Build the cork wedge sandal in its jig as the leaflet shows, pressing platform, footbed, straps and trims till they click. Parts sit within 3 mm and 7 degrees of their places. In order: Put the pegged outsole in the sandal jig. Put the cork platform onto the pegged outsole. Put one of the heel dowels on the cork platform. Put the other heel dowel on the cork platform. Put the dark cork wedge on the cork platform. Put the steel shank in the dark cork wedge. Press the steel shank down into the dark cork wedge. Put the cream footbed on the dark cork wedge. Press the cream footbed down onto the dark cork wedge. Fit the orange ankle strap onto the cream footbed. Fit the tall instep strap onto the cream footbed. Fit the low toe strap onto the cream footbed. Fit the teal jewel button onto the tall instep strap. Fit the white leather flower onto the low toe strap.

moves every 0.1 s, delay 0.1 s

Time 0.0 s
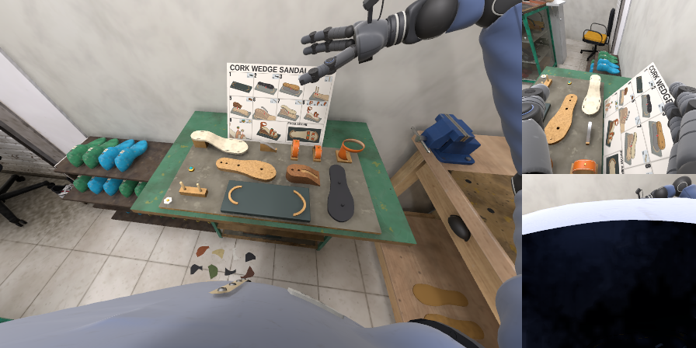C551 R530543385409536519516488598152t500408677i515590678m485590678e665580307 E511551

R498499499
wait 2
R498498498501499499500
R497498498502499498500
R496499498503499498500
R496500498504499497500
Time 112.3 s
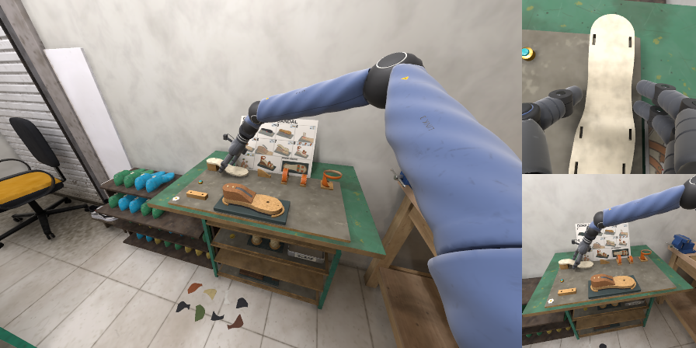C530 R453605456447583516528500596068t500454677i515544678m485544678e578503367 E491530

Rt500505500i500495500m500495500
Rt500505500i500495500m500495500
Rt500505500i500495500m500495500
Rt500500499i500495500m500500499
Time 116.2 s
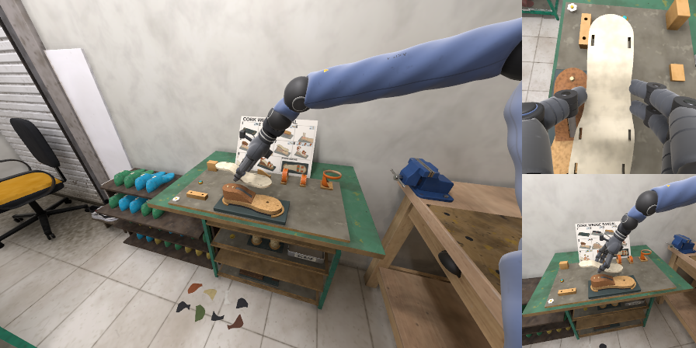C530 R482585396448583518530498595053t500461676i515534678m485539678e625486338 E491530

R519516459
R511519474
R504518489499500499500
R500511496
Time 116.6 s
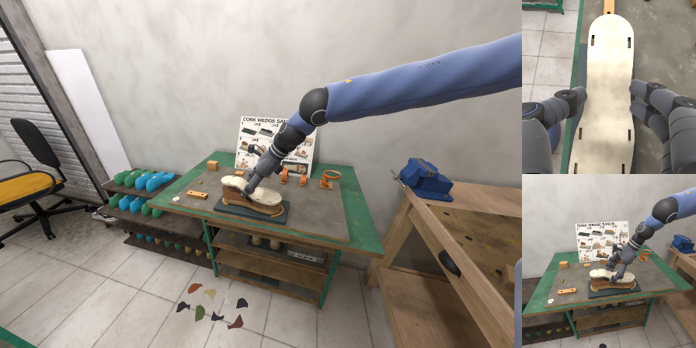C530 R488593384448584518530498595053t500460676i515534678m485539678e632489335 E491530

hold
R499498499
hold
hold
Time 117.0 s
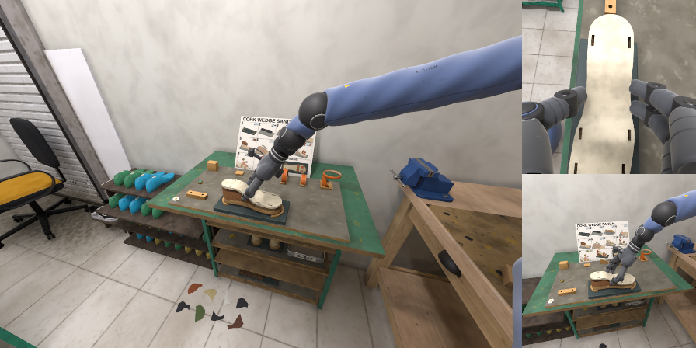C530 R488594384449584518530498595053t500460676i515534678m485539678e632489336 E491530

R499500499
R499502499
R499502499
R500502499
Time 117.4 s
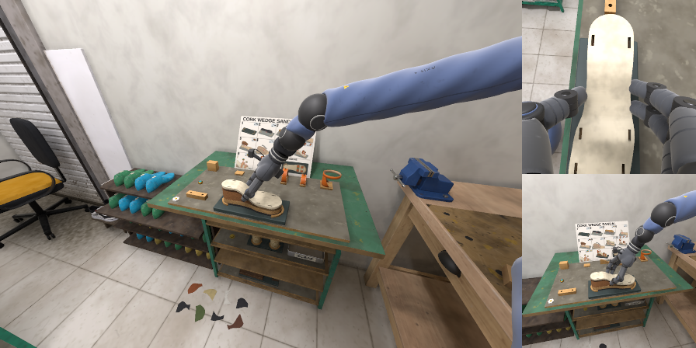C530 R488595384449584517530498595053t500460676i515534678m485539678e632490336 E491530

R500502499
R499502499
R499502498
R499502498
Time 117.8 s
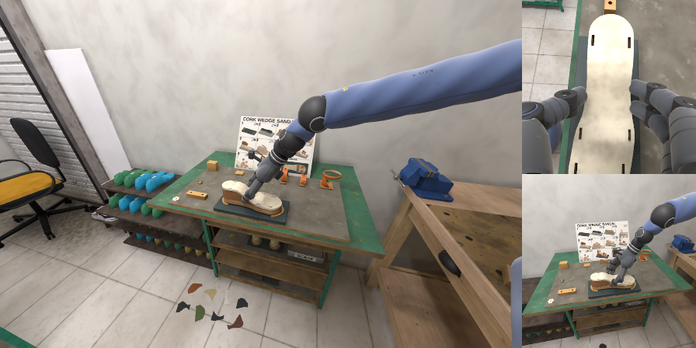C530 R488596384449584518530498595053t500460676i515534678m485539678e632491337 E491530

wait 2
Rt500517496i500487497m500487497
Rt500506499i500496499m500495499
Rt500499500i500501500m500501500
Rt500498500i500502500m500502500
Rt500497500i500503500m500503500
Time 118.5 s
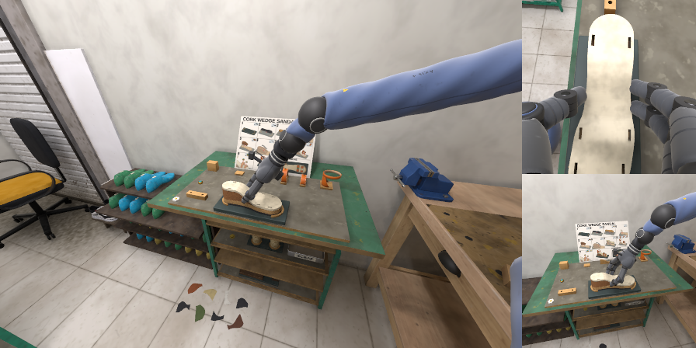C530 R488597384449584518530498595057t500459676i515536678m485541678e632491337 E491530

Rt500496500i500504500m500504500
Rt500489500i500515500m500511500
Rt500492500m500512500
Ri500509500m500506500
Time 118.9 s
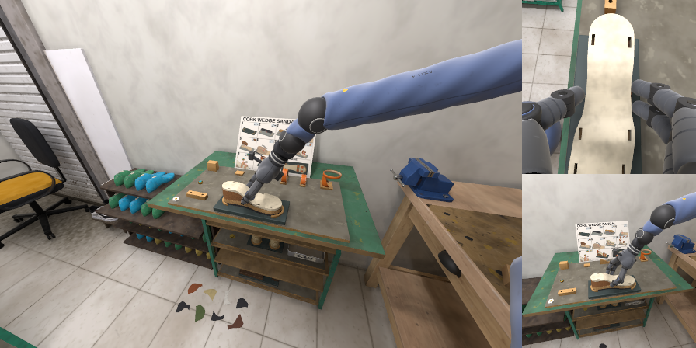C530 R488597384449584518530498595072t500452676i515545678m485548678e632491337 E491530

Rm500499500
Rm500497500
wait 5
R499498499
R499493499e500496497
